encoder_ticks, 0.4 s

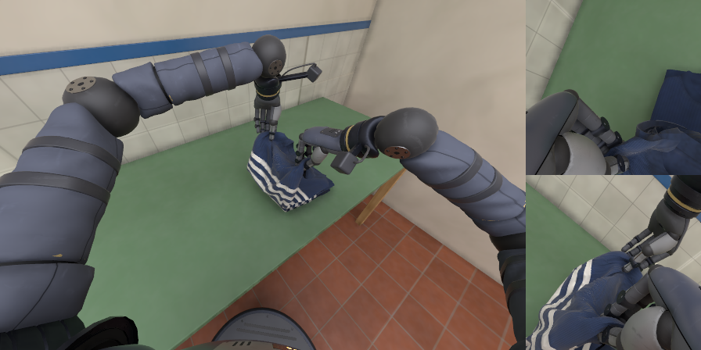R joints 69 42 -51 127 -117 74 -148, 476 -50 219, 19 19 -96, 68 68 27, 1, tips 16 38 126, 22 53 127, 4 54 127, -13 48 122, -28 49 109. L joints 104 18 -90 77 83 -87 63, 602 39 217, -26 -1 -97, -96 -6 26, 1, tips 14 -34 125, 20 -51 126, 1 -50 127, -13 -48 122, -28 -49 110. Torso joints 608. Head 7 46. Camera 130 10 521, 69 8 -72, 12 -99 0
2837,2526,1463,3496,720,2887,367,1,16,38,126,22,53,127,4,54,127,-13,48,122,-28,49,109,3236,2249,1025,2922,2991,1053,2759,1,14,-34,125,20,-51,126,1,-50,127,-13,-48,122,-28,-49,110,608,2127,2568

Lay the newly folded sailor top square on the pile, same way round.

2813,2537,1456,3493,700,2861,353,0,19,75,107,19,31,117,4,41,121,-13,47,122,-28,50,109,3220,2239,1019,2909,2978,1067,2758,0,19,-72,107,19,-31,117,5,-39,120,-13,-47,122,-28,-49,110,608,2127,2568
